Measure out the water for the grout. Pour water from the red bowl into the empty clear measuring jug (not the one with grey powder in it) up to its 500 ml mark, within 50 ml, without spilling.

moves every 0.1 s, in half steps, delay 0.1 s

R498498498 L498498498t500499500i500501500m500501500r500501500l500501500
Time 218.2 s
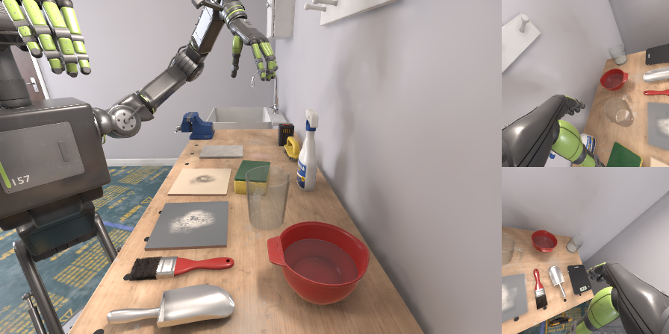C525 R432502351500600500571500430096t515488623i521606624m504606625r487607622l472604602e352477328 L502512424500600501429500570096t515512623i521394624m504394625r487393622l472396602e447508488

R495498497 L498504498500498498500t500496501i500505501m500505500r500505500l500503502
R493498495 L499512496t500495501i500507501r500505500
R490498492 L501528494497494494500t500495501m500505500r500505500
R488500488 L502546489497488492500t500495501m500501500r500503500l500503502
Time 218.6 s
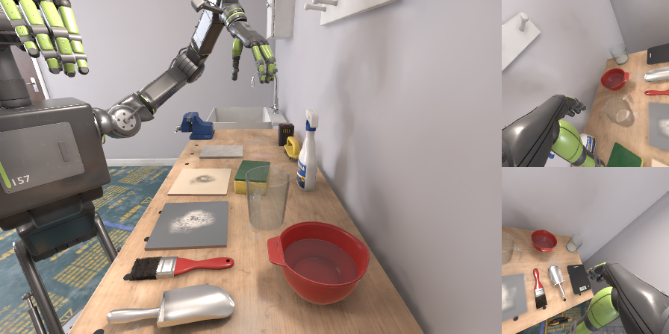C525 R431502351500600500571500430096t515488623i521606624m504606625r487607622l472604602e352477327 L502514423502600500428501569093t515508624i521401625m504398625r488398622l472398604e447509489

R483500483 L503562483494484489500t500491502i500503501m500501501
R478498478 L502574479493482485500t500499500i500499500m500502500
R478498480 L498568478493484485500i500499500r500501500
R483498485 L494550479496486489500
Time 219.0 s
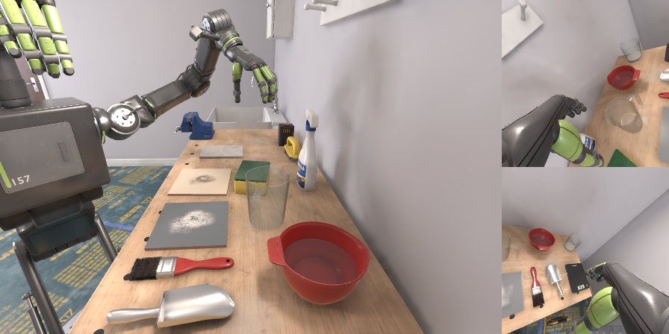C525 R427502347500600500571500430096t515488623i521606624m504606625r487607622l472604602e349478324 L503529420511599496420511559086t515502625i521402626m504401626r488400622l472401605e451523493

R487500486 L493538483496488491500
R487500486 L493534483497490492500
R488498488 L492534479497492492500e564614439
R480498481 L487546472496484489500e560618428
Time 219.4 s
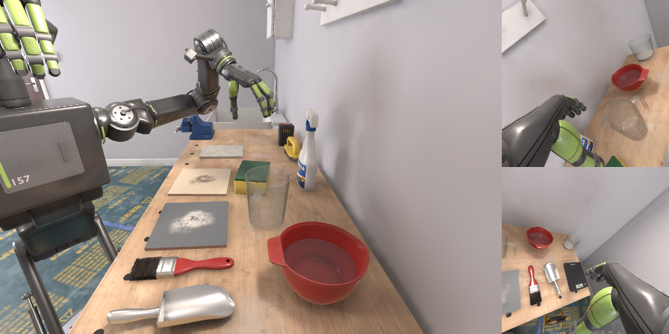C525 R425502344500600500571500430096t515488623i521606624m504606625r487607622l472604602e346478321 L502537416519598494417520552088t515505624i521401626m504402625r488401622l472401605e458539491

R475500474 L483558461493478483500e522574463
R470498469 L473554452492476481500e500526498
R466498472 L468542449493478483500e506498491
R469498473 L469534445493480485500e530516452
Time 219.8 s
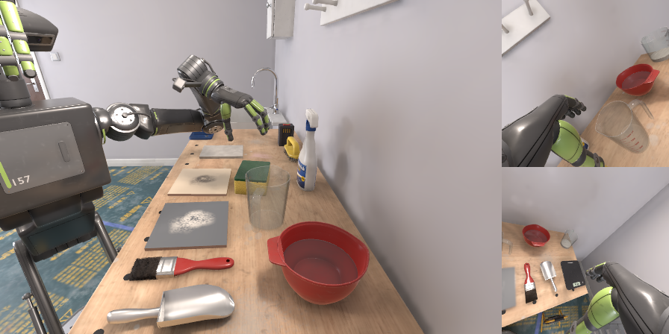C525 R420502339500600501571501430096t515488623i521606624m504606625r487607622l472604602e341479317 L498549407532594492413533537088t515505624i521401626m504402625r488401622l472401605e465556482

R473498474 L472530436494482487500e547538412
R479498475 L478522435496486489500e545532410
R482498481 L483514442496490491500e530506429
R483498485 L484512448497492492500e522478451
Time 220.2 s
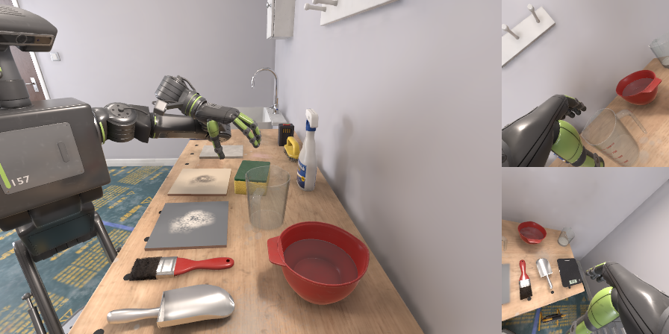C525 R415502334500600501571501430096t515488623i521606624m504606625r487607622l472604602e336481313 L494555394542590492413543524088t515505624i521401626m504402625r488401622l472401605e473561467

R484498489 L486510448497492494500e521454461
R484498489 L491510443499492494500e523444457
R486498488 L496512436499492494500e521442449
R488498490e489498496 L504516424497494492500e516454434
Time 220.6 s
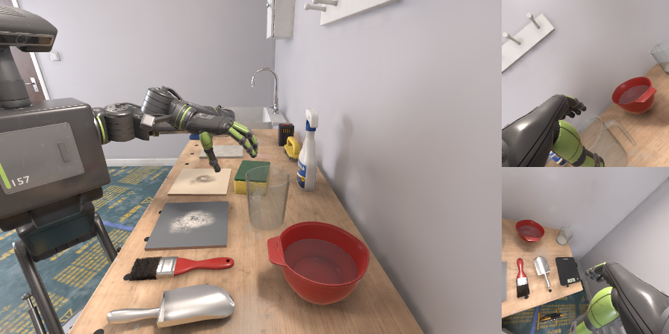C525 R412502331500600501571501430096t515488623i521606624m504606625r487607622l472604602e333482311 L492557382547588492414548518088t515505624i521401626m504402625r488401622l472401605e478553457

R491498494 L514520410497494492500e516474420
L523524406499494494500
R496500499 L532528407499496496500
L541530413498498498500
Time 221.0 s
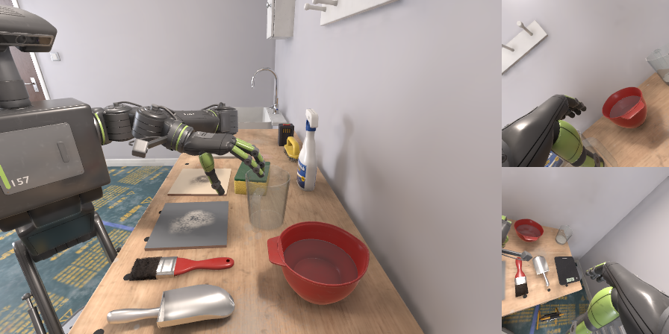C525 R411502330500600501571501430096t515488623i521606624m504606625r487607622l472604602e332482311 L496561365551586493415552513088t515505624i521401626m504402625r488401622l472401605e481547440

L545530423498498498500e498512445
L545530433
L544526441
L540526452
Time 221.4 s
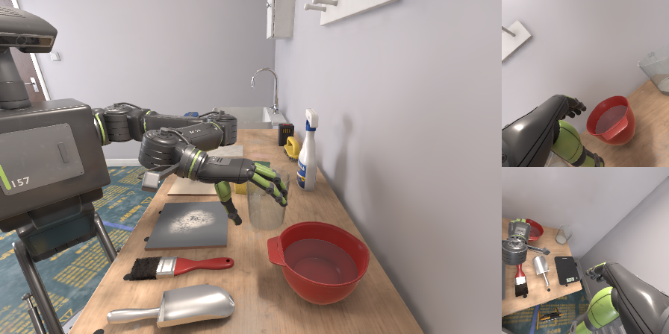C525 R411502330500600501571501430096t515488623i521606624m504606625r487607622l472604602e331482311 L507569346552585494416553511088t515505624i521401626m504402625r488401622l472401605e481550426

L534522463
L524516475
L514508485
L505502495
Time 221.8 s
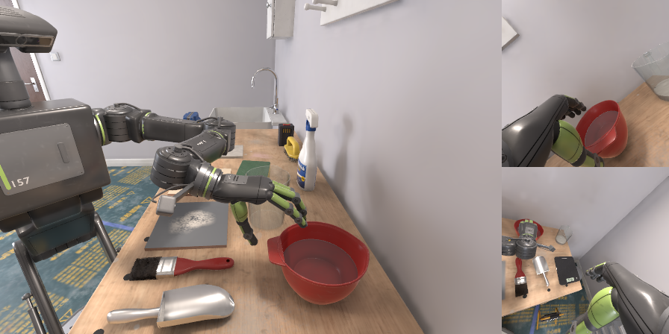C525 R411502330500600501571501430096t515488623i521606624m504606625r487607622l472604602e331482311 L514574338552585493416553511088t515505624i521401626m504402625r488401622l472401605e480553420

hold
L498498500
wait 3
L496496501
R496496501 L494494501
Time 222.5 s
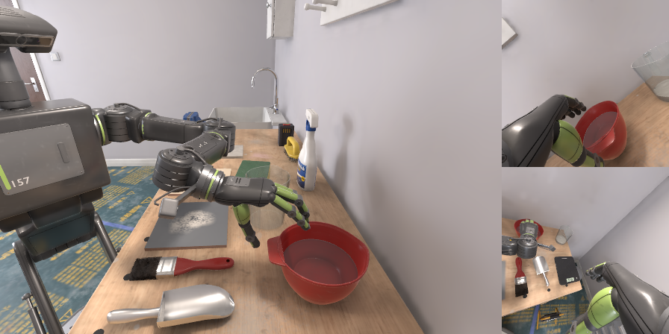C525 R411502330500600501571501430096t515488623i521606624m504606625r487607622l472604602e331482311 L514574338552585493416553511088t515505624i521401626m504402625r488401622l472401605e480553420

R494496501
hold
hold
hold
Le500488500
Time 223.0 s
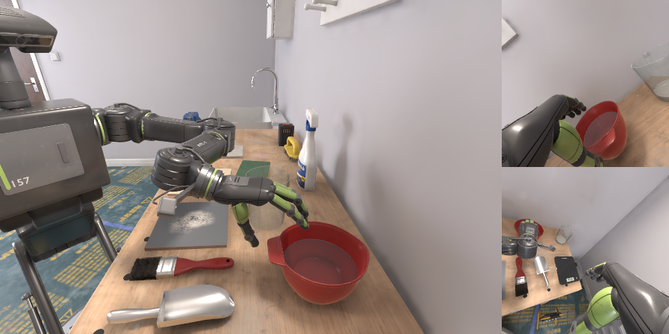C525 R410502330500600501571501430096t515488623i521606624m504606625r487607622l472604602e331482311 L514574338552585493416553511088t515505624i521401626m504402625r488401622l472401605e480553419

Le502462502
Re502502498 L498496500500500498500e502446502
L498498502e500448500
Le498446498
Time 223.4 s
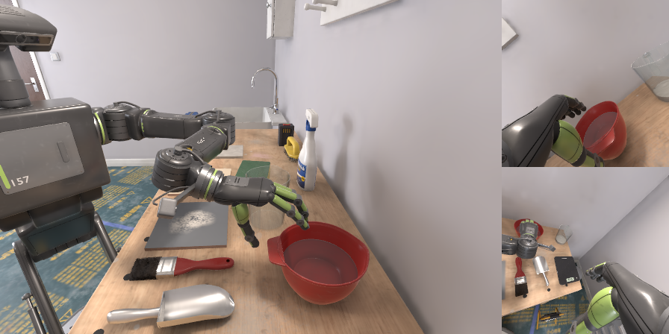C525 R410502330500600501571501430096t515488623i521606624m504606625r487607622l472604602e331482310 L514574338552585493416553511088t515505624i521401626m504402625r488401622l472401605e480546420

L498496500e495446495
R498500500 Le491442494
Le488440492
Le486444490
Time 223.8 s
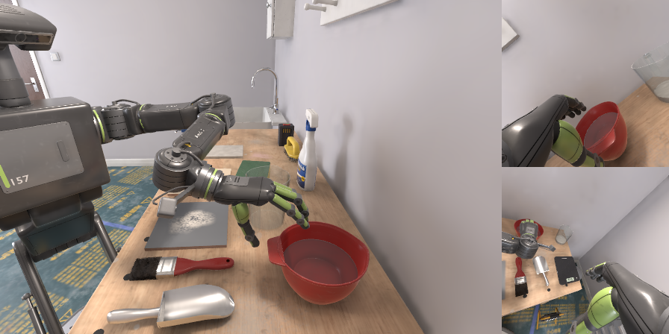C525 R410502330500600501571501430096t515488623i521606624m504606625r487607622l472604602e331482310 L514574337553585493416553511088t515505624i521401626m504402625r488401622l472401605e479534419

L498494500e483444487
Le481450485
hold
hold
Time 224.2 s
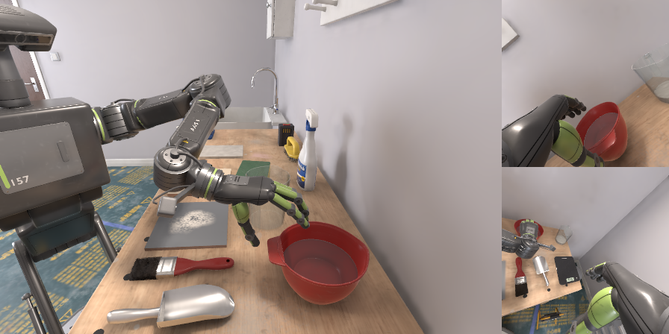C525 R410502330500600501571501430096t515488623i521606624m504606625r487607622l472604602e331482310 L514574338552585493416553511088t515505624i521401626m504402625r488401622l472401605e475522417

hold
hold
L498504498t500495500i500504500m500505500r500505500l501502501
L499510496
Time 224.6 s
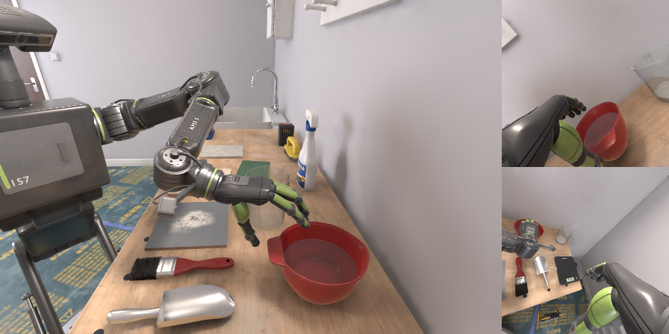C525 R410502330500600501571501430096t515488623i521606624m504606625r487607622l472604602e331482310 L514574338552585493416553511088t515504624i521402626m504402625r488401622l472401605e475521416

L499520492500498498500t500496500i500504500m500505500r500505500l500503501
L499530492t500496500i500504500m500505500r500505500l500504502e498512476
L499538492t500496500m500505500r500505500l500502501
L499538494500498500500t500496500i500504500m500505500r500505500l500507503
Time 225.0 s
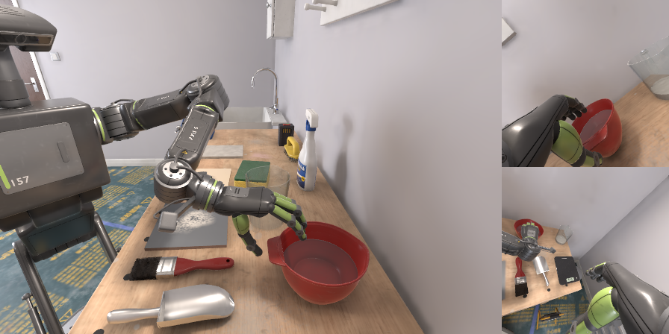C525 R410502330500600501571501430096t515488623i521606624m504606625r487607622l472604602e331482310 L514580336553585494416553510075t515498625i521408626m504409625r488408621l472405607e475523413

L497538496t500496500i500504500m500505500r500505500l500504501
L498532500t500496500m500505500r500505500l500504501
L498524502t500496500i500504500m500505500r500505500l500504500
L498514502t500496500i500504500m500505500r500505500l500502500
